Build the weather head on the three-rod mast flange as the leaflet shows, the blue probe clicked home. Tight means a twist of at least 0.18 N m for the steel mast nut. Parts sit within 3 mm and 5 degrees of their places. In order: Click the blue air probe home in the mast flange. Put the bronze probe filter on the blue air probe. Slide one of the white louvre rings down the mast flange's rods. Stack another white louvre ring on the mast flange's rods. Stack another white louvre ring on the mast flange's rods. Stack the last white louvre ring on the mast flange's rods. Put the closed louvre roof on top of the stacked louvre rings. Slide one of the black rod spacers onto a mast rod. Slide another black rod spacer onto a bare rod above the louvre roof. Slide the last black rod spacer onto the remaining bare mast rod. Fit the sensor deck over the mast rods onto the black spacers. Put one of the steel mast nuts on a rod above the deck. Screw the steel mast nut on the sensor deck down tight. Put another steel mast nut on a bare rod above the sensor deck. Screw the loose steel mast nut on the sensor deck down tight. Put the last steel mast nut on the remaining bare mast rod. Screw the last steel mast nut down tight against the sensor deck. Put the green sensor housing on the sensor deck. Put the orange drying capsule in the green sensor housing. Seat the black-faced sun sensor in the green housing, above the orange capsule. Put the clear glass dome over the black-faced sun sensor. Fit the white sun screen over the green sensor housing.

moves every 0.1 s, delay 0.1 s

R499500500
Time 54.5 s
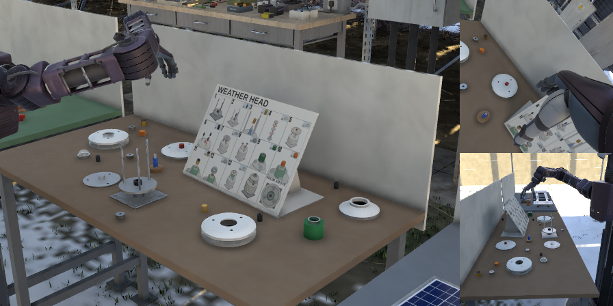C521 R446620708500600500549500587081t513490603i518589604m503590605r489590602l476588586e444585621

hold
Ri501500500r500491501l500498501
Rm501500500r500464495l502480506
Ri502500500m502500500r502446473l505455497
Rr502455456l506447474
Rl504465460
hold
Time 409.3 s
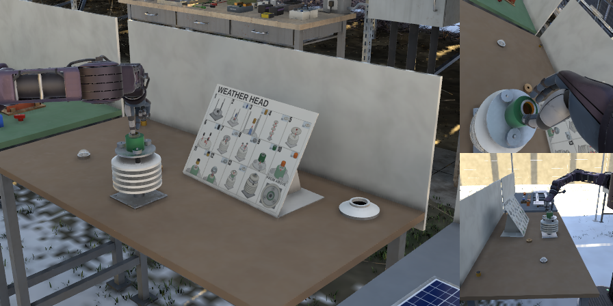C521 R433645667499600501499499600030t513517605i520560606m506561605r491533551l482534547e431588579

Rr500500502l500500501
hold
R499498500r500500502l501500501
R499492500r500500502l501500501
R498486500
R498489501l500500501
Rr500500501
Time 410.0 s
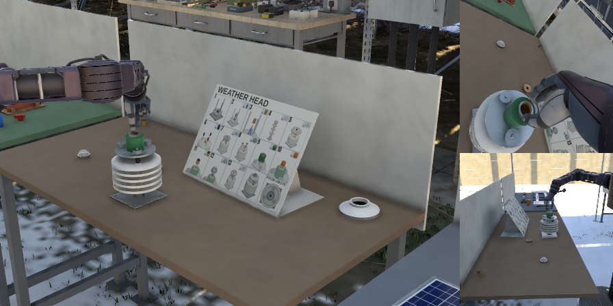C521 R433642667499600501498499600029t513518605i520560606m506560605r492534555l482533549e431587578

hold
R499500500
hold
hold
R510499495499506499500
R522499490498512497500
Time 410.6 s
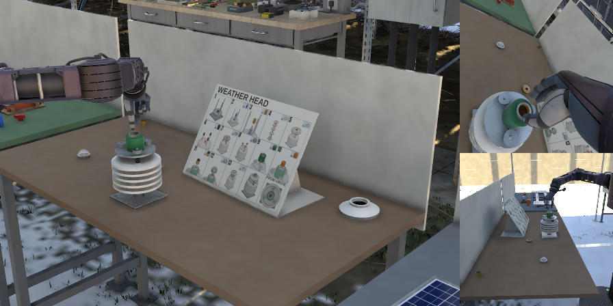C521 R433641667499600501499499600029t513518605i520560606m506560605r492533556l482533549e431587578

R528500487498516496500
R530500486498517496500
R531499485498517496500e498498493
R532499486498517495500e498496494
R532499486498518495500
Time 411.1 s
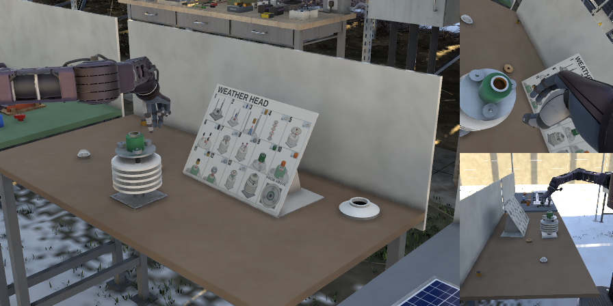C521 R450641660505600497528501596029t513518605i520560606m506560605r492533556l482533549e430587574

R531499486498517496500
R525499488498514496500
R518500492498511497500
R509500496499506498500
R502499499
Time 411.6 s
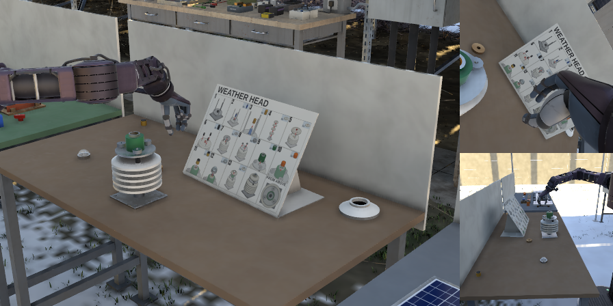C521 R464641654509599492552502585029t513518605i520560606m506560605r492533556l482533549e430586573

R499499500
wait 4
R498500501
hold
hold
hold
B501500502
B504499509
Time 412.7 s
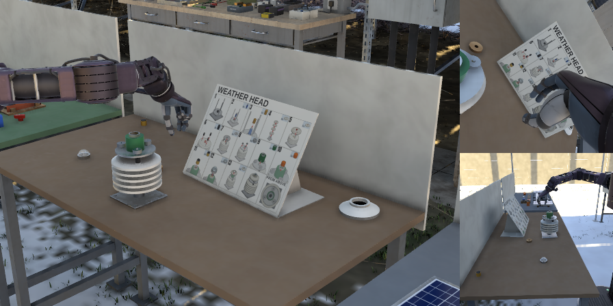C521 R464641654510599492552502585029t513518605i520560606m506560605r492533556l482533549e430586574

B508498518
B512497528
B516496537
B519495546
R500500502 B522494553
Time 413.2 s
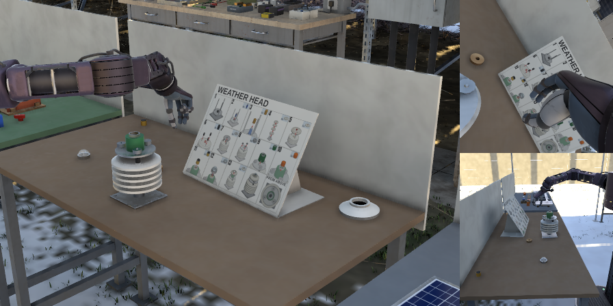C521 R464641672511599493544502590029t513518605i520560606m506560605r492533556l482533549e437586586

B525494560
B528494567
B530493571
B532493576
B533493577
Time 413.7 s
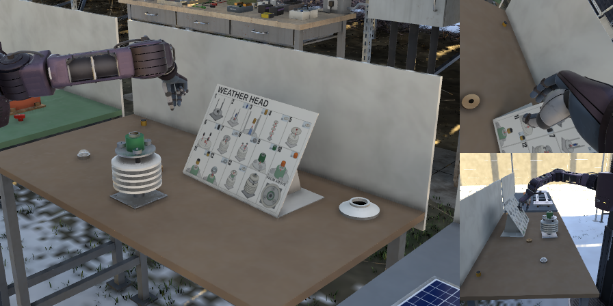C521 R457641711512599496523502597029t513518605i520560606m506560605r492533556l482533549e450586624

B534493580
R498499500 B534492580
B533493579
B533493578
B532493576
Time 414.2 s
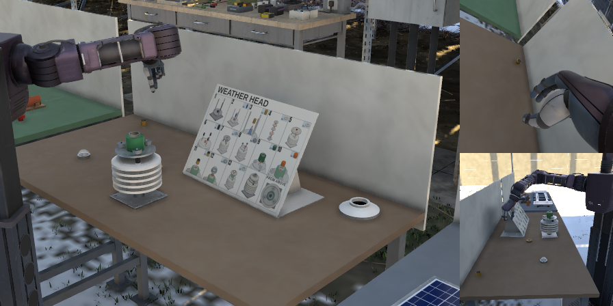C521 R432641765513599499490502599029t513518605i520560606m506560605r492533556l482533549e454586676

B530493571
B527494564
B525494558
B522495552
B519495545
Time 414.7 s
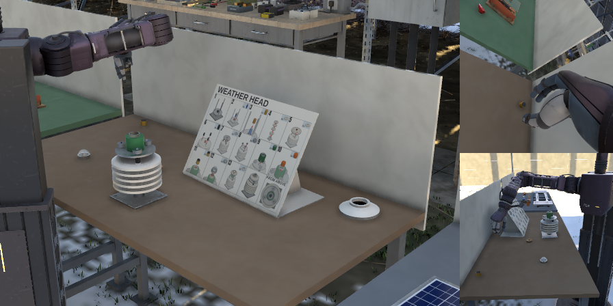C521 R401641799512599503465502594029t513518605i520560606m506560605r492533556l482533549e445586720

B515496536
B511497526
B507498517
B503499508
hold
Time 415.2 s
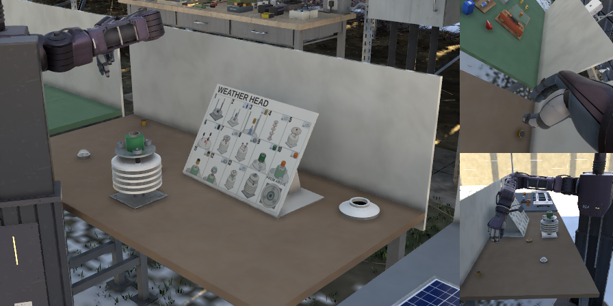C521 R386641812512599504456502590029t513518605i520560606m506560605r492533556l482533549e436586739

hold
R505508503501504499500t499498500i500503500m500502500
R512519508501508498500
R520529513501512497500
R524534516502514497500
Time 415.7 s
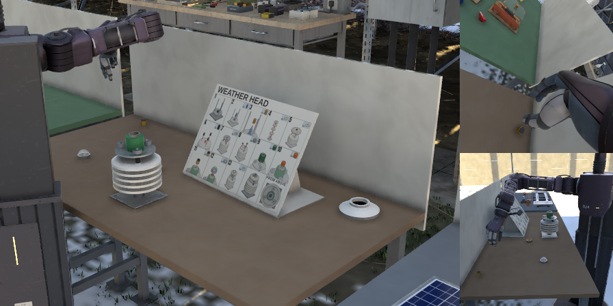C521 R390646814514599504463502593033t513517605i520562606m506562605r492533556l482533549e436588740

R527537517503516496500
R527538517503516496500
R527538517502516496500
R527538517502517496500e484515513
R527538517503516496500
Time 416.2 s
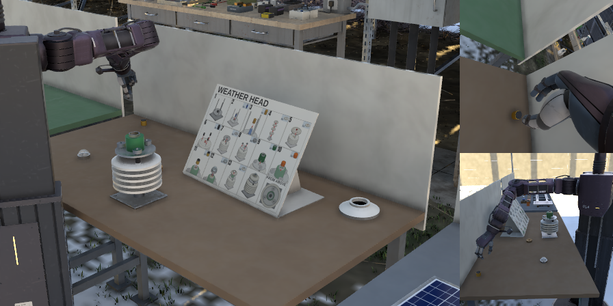C521 R404667823521598502491500600033t512517605i520563606m506562605r492533556l482533549e431595745

R525536517503515496500
R519532512502511497500
R511525507502507498500
R504514502
hold
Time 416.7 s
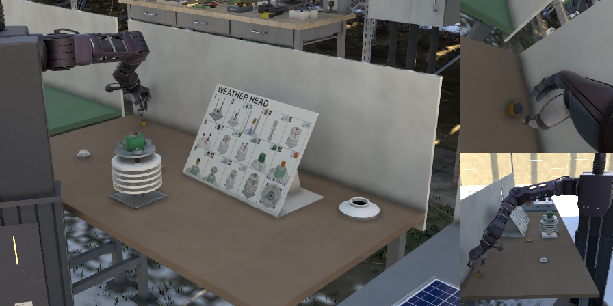C521 R415683830526597500511497599033t512517605i520563606m506562605r492533556l482533549e421606752

hold
hold
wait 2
R499498500500501500500
hold
R499499499500500500500
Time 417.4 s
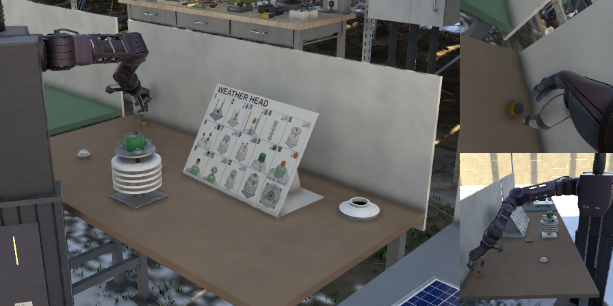C521 R415684830526596500512496599033t512517605i520563606m506562605r492533556l482533549e421607752

hold
hold
R499509499
R499519499
R499521499
R499518499
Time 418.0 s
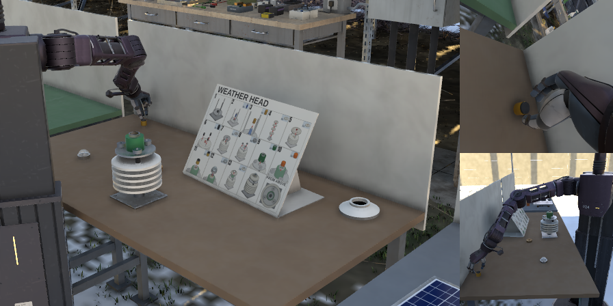C521 R415689830526596500512497599033t512517605i520563606m506562606r492533556l482533549e419609753

R499510499
hold
hold
Rt500507500i500494500m499494500l501499501
R499499499
Rt500507500i500494500
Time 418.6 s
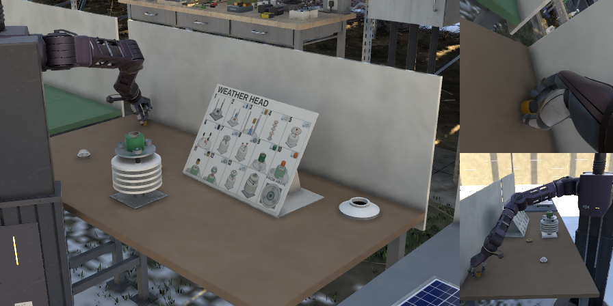C521 R415693830526597500512497599028t512519605i520560606m505560606r492533556l482533550e417613753

Rt500506500i499494500m500494500
Rt500506500i500494500m500494500
Rt500502500i500494500
Rt501506498i500498499m500498499
Rt501511496i499497498m500497497r500500498l500500498
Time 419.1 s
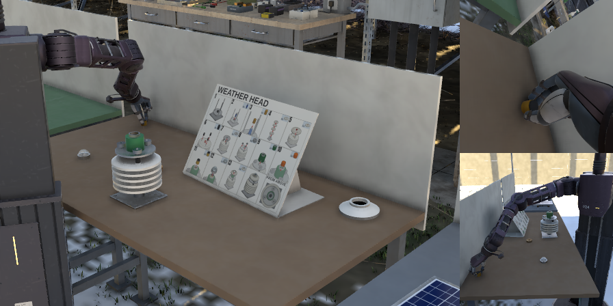C521 R415693830526597500512496599018t512523606i521554606m505554606r492533556l482533550e416613753

R498498497500499500500t501513496i499497498
R493489493500496500500i499495499m500495498r500500497l501500498e510488496
R487478487500492500500i499494499l501500498e518480494
R480468481500488500500r500500498e526474487
R474460476500485500500e527473486
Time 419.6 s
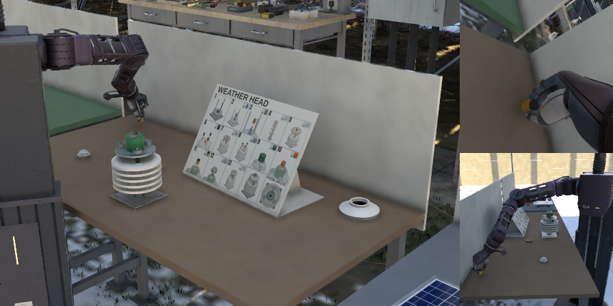C521 R411687827526596502503497600017t513526604i520555606m505555605r492533553l483533548e420608752

R472456474500484500500i499494498m500494498r500500498l500500498
R472456474500484500500
R472456475499483500500
R472457475499483500500r500500498l500500498
R473460476499484500500
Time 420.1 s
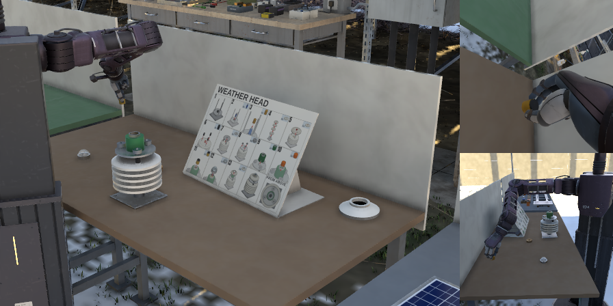C521 R397664814524596510474496596017t513525604i520554605m505555605r492533551l482533545e434596743

R476464479499486500500
R482473485500490500500r500501498l500501499
R488483490500494500500e504492495
R494492495499497500500e500494499
hold
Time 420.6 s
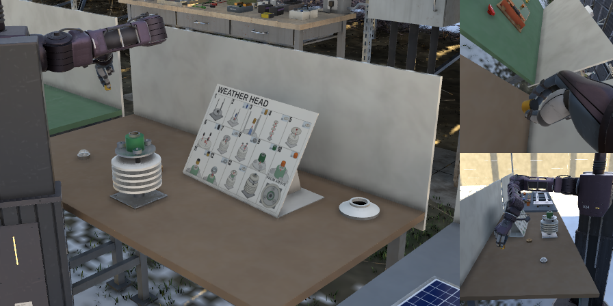C521 R387650806522596515456496590017t513525605i520554605m505555605r492534548l482534543e438590738

hold
hold
Rr500501499l500501499
B499500496
B496501487
B492502477
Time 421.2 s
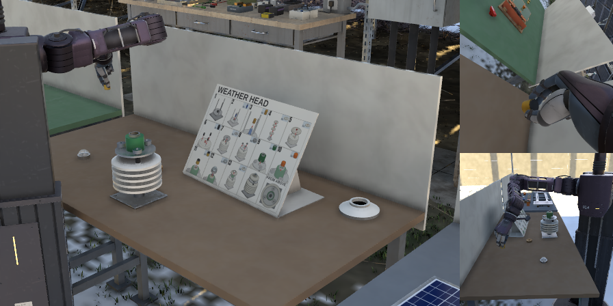C521 R388650806522597514456497590017t513525605i520554605m505555605r492535547l482534543e438589737

Rr499501500 B488503467
B485504459
B483506451
B481507443
B479507438
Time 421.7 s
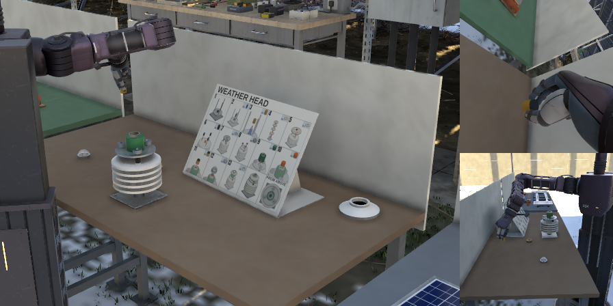C521 R407650792524597511468497595017t513525605i520554605m505555605r491535547l482535542e448589717

B477507432
B475508427
B474509422
B473509421
B473509420
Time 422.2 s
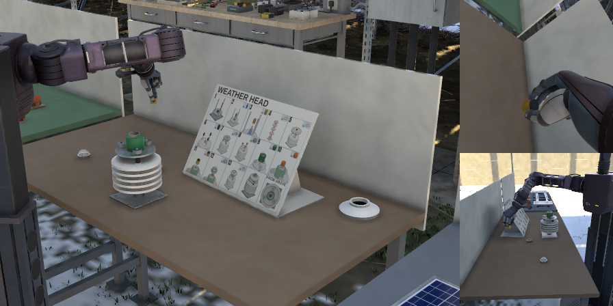C521 R437650758526597504494497600017t513525605i520554605m505555605r491536547l482535542e457589675

B473509421
B474509422
B474509422
B475508426
B476508430
